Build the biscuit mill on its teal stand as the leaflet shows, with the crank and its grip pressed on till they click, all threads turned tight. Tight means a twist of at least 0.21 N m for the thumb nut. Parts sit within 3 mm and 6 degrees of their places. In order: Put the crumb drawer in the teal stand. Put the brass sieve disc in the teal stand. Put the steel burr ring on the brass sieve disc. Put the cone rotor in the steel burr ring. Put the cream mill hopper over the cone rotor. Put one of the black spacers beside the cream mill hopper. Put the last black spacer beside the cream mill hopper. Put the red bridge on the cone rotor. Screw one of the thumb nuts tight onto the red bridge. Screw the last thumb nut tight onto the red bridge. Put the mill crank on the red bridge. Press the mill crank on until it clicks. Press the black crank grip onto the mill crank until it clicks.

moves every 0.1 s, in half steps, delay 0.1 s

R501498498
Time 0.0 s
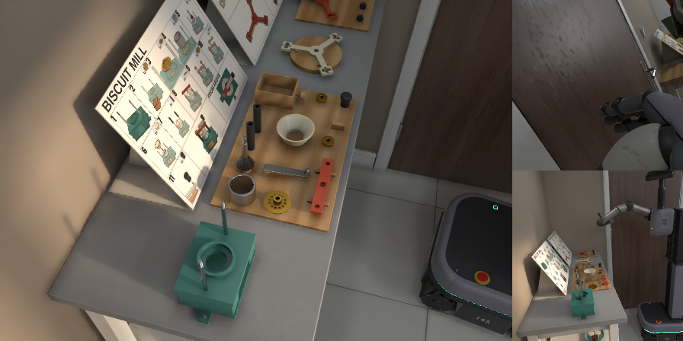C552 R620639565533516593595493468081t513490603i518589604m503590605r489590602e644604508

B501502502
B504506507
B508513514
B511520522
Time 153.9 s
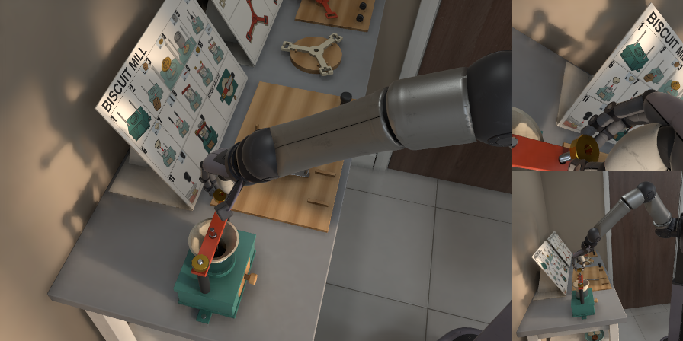C552 R483674374500600500430500572020t513522604i520554606m505555605r491536547e559586340

R501504498
R501506498502500497500
R503508499
R503512499
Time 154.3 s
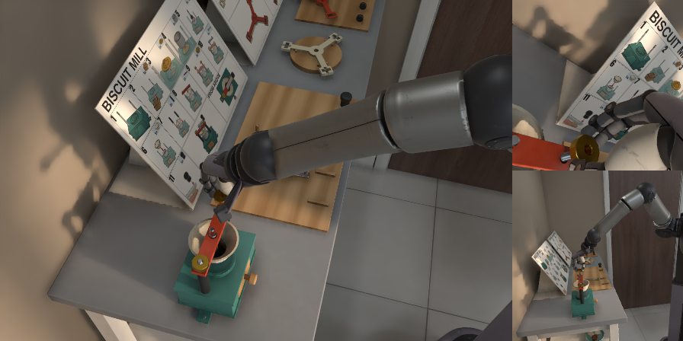C552 R483675374502600501430501572020t513522604i520554606m505555605r491536547e558587340

R503512499
R501512498
R503512499
R503514499
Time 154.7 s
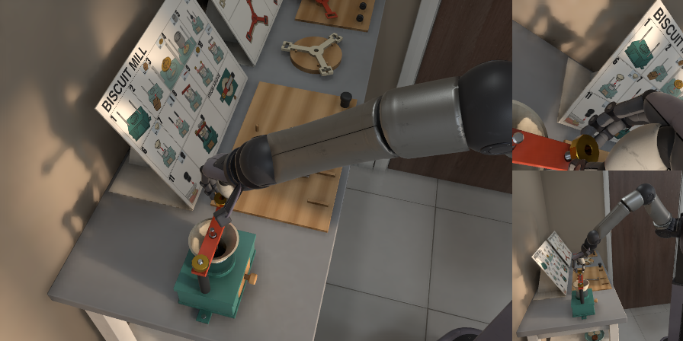C552 R483677374502600501430501572020t513522604i520554606m505555605r491536547e557589339

R503514499
R503510499
R503506499
hold
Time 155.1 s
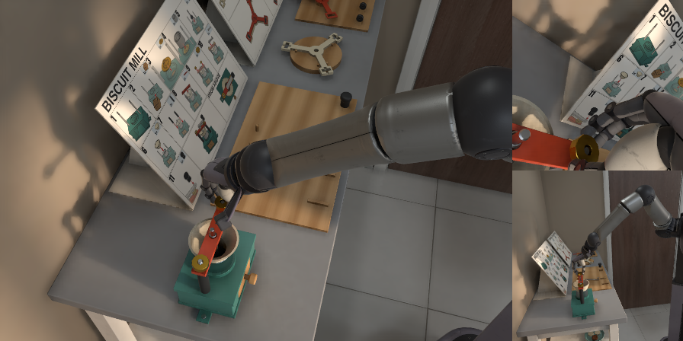C552 R483679374502600501430501572020t513522604i520554606m505554605r491536547e557590339

hold
R499500502t501512497i499494498m500495498
R497500505499500502500t500504499i500498499m500498499
R493500510t500499500i500501500m500501500
R489500512499500504500t500499500i500503500m500503500
R488500514t500499500i500505501m500505501
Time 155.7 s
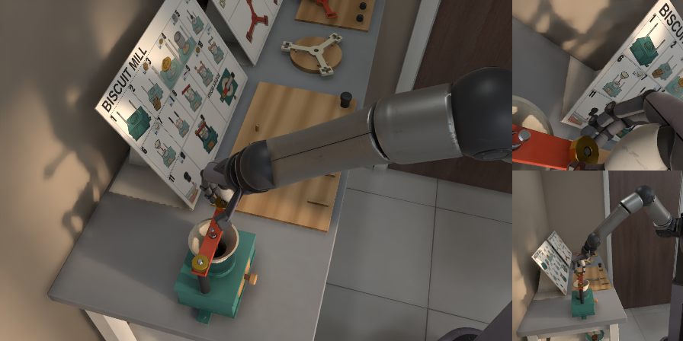C552 R483679375502600501430501572024t513518605i520553605m505554605r491536547e556590340

R485500514499500504500t500499499i500505500m500505500
R480500508t500495499i500512500m500511500r500499504
R472500502t500497499r500498505
R466500503r500498506
